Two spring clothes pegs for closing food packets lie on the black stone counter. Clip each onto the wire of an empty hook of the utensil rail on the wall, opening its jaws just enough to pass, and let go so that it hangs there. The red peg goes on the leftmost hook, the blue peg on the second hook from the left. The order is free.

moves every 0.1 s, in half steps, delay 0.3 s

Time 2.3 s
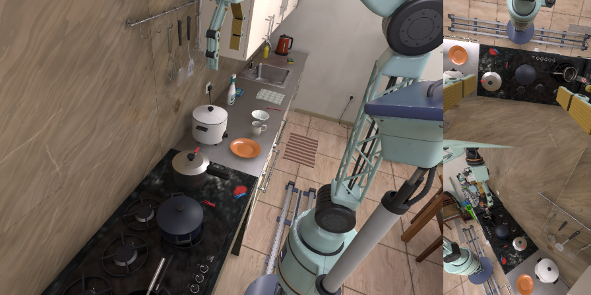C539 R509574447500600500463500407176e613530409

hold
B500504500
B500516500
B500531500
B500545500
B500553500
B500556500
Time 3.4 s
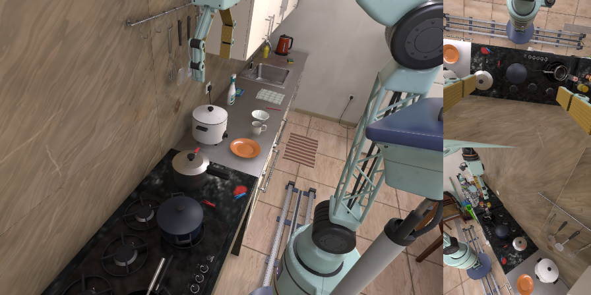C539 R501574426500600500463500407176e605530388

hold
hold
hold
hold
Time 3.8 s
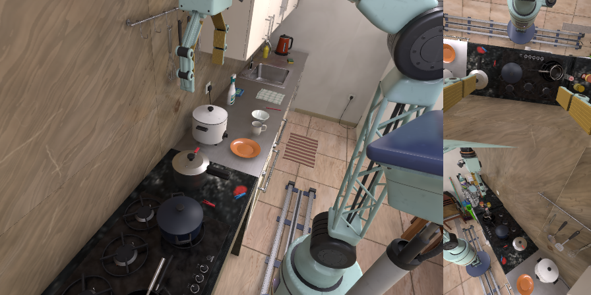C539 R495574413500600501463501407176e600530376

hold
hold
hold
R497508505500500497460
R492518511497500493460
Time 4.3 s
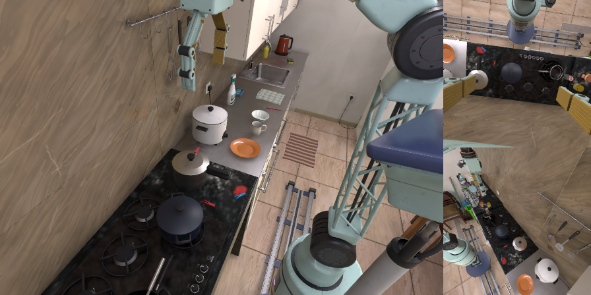C539 R496574414500600500463500407176e600530376

R484534523495500487460
R478548531494500481500
R476566542493502478460
R477580547494502477460
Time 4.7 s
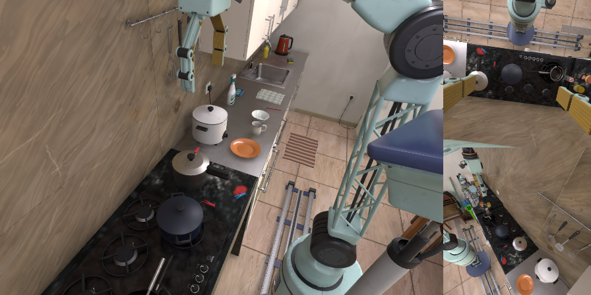C539 R495576415503600499463500407172e598530377

R481592552493500478460
R485598553495500482460
R493602551496502488460
R499602548500502493460
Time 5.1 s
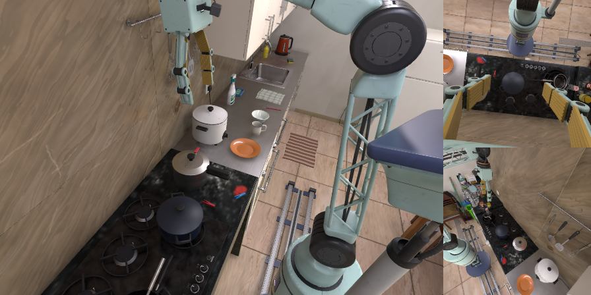C539 R490590424518598494463501407116e584533383

R501602547502500497460
R502602546504500498473
R505604545
R506604543505500503500
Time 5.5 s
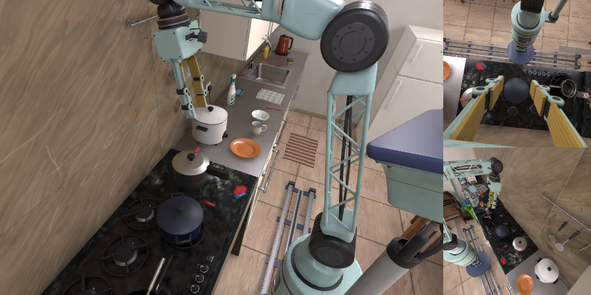C539 R489611434526596489462500408058e573536391

R510604541505500506500
R512604542506500509500
R512604542506500509500
R513604541508502510500
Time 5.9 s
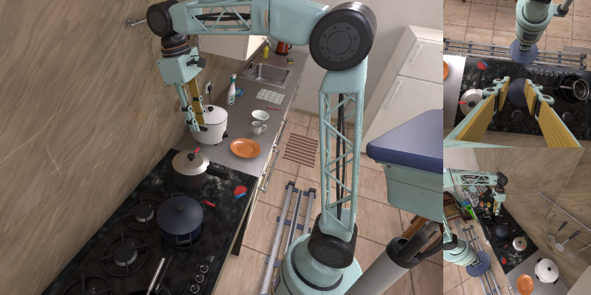C539 R490633443528596490461501408038e569537395

R513604541508502510500
R514604539508500510500
R513604541506500512500
R513604538508500513500
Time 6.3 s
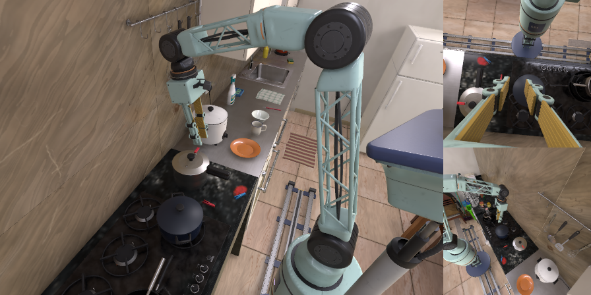C539 R492655452524597491460501408038e568538399

R514604539508500513500
R514604536506500512500
R513604538506502512500
R513604538506502512500
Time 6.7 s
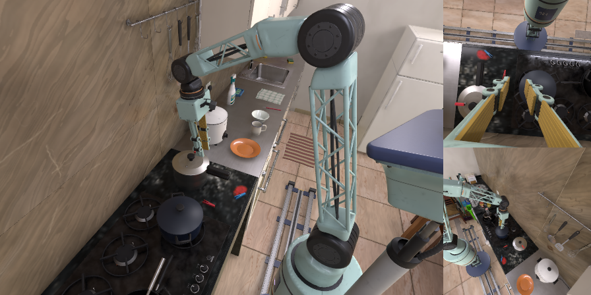C539 R495677460518598494460501408038e566540404

R514606536506500512500
R512608535505500513500
R509608533507502515500
R510606531506502512500
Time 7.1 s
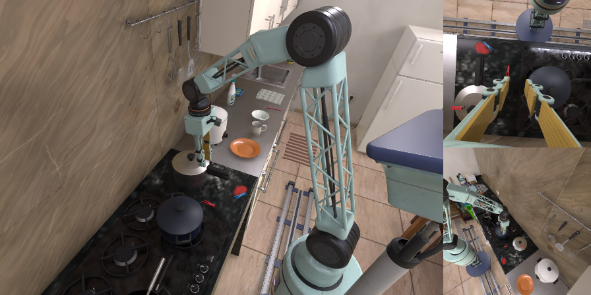C539 R498699467511599495459500409038e562543411

R508606527506500512500
R504610525506500512500
R504610522506500512500
R500610517506502512500
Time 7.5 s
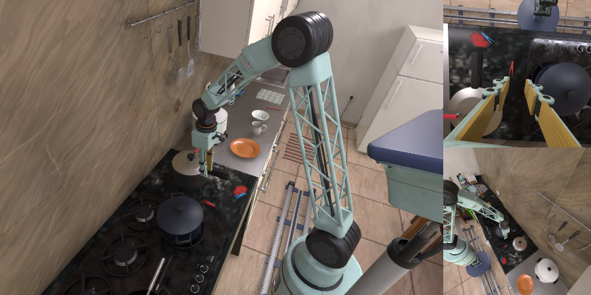C539 R500722474504600497458499409038e556548422

R497608515506502509500
R496602512506502509500
R496586509507500507500
R495570507505500506500
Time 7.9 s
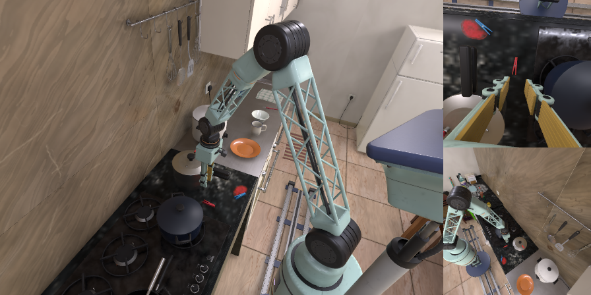C539 R501745478497600500457498410038e547557435

R496548502505500503500
R498532503
R499514502503500502500
hold
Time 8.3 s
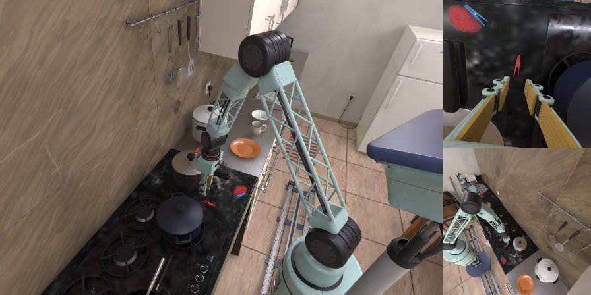C539 R500762480493600502457499410038e538567446

hold
hold
R497510500
R496524502
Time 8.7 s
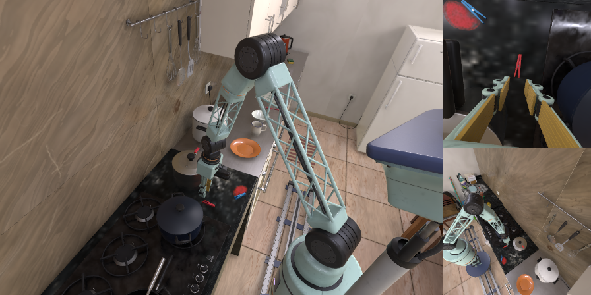C539 R500765480492600504457500410038e536570448

R494544505
R494556505
R494564505
R495562504
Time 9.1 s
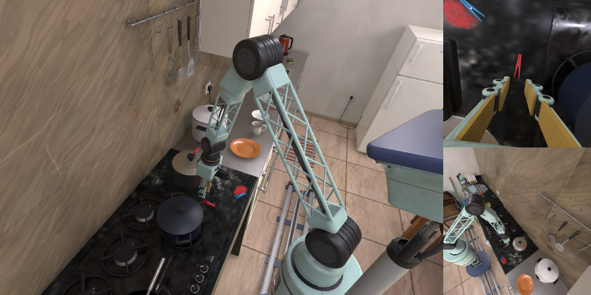C539 R500767480492600504457500410038e535572449

R496548502
R497532500
R500514500
hold
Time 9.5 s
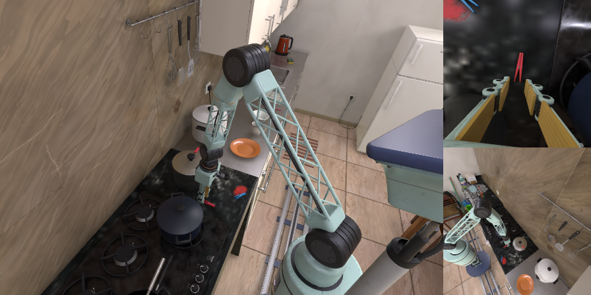C539 R499781482493600503457500410038e528581456

hold
hold
R497500500500502500476
hold
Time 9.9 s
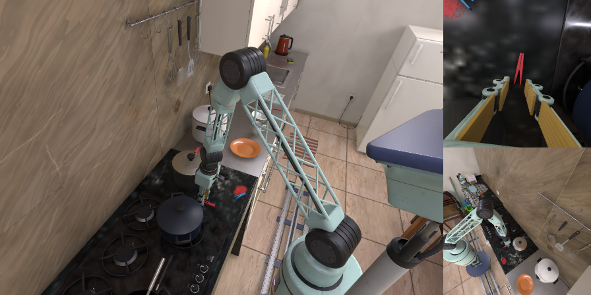C539 R499784482492600504457500410038e525585458

R500500500500500500500
hold
hold
hold
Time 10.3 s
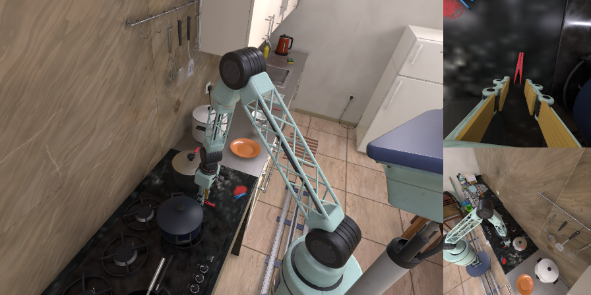C539 R498784482492600504456500410038e525585458

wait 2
R500490500502498501500
R503476500502494501500
R506454499505488503500
R507438497509482504500
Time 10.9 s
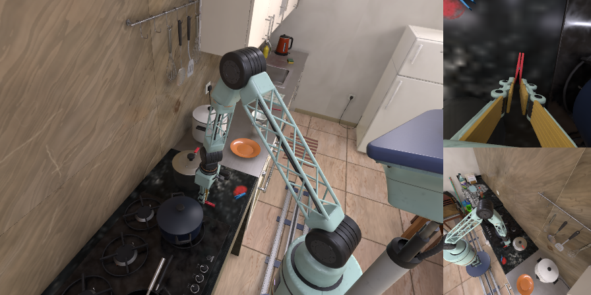C539 R498784482492600504457500410014e525585458

R507422497514476505500
R508416499518472505500
R506426502518474505500
R506438502518476503500
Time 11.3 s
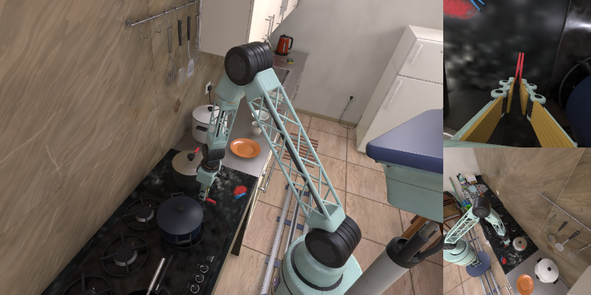C539 R499777482490599506462502408014e530578453

R505442503519478501500
R503436507523476499500
R500430507527472499500
R498430510528470498500
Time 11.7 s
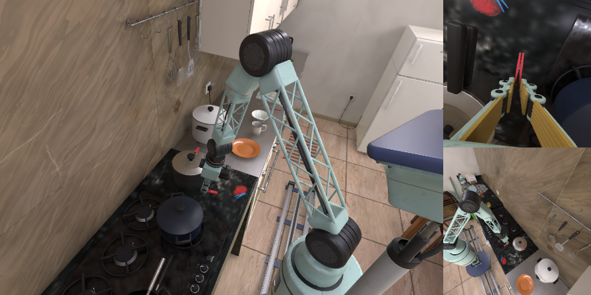C539 R500761481484597516479513403014e540565442

R496428512529470496500
R493432514529472496500
R488432514529474496500
R487432515529474496500
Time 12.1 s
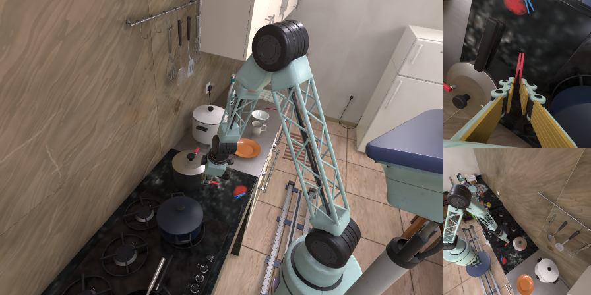C539 R500747483479594529498529404014e547555431

R486432517531474495500
R482432519532474493500
R479430520532474493500
R479432520532474493500
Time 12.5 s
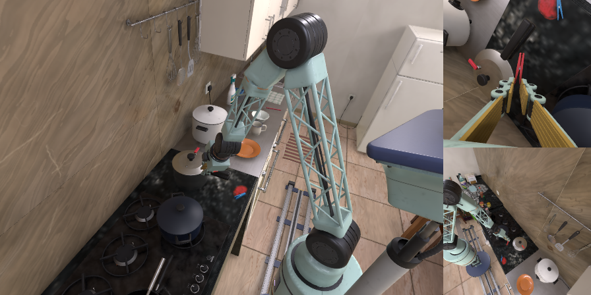C539 R498732486474587542517547413014e554548421

R480434522532474493500
R476434520531474495500
R475432522532474493500
R474432523532474493500
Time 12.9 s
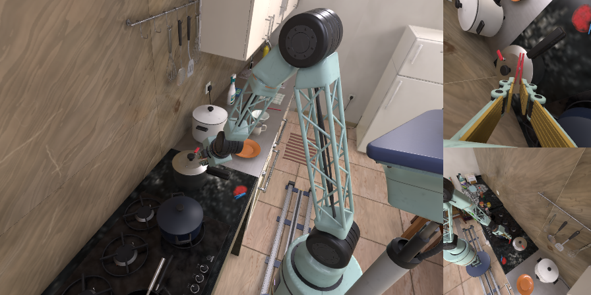C539 R495718489469578555535563430014e559544413

R471432524532474493500
R471432524532476493500
R472432522532476493500
R470434523532474493500
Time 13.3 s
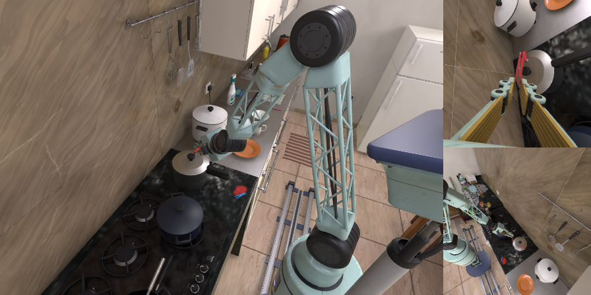C539 R490703494461566565552573456014e564541408

R470434525532474493500
R471434524532474496500
R467434523532474496500
R467434523532474493500
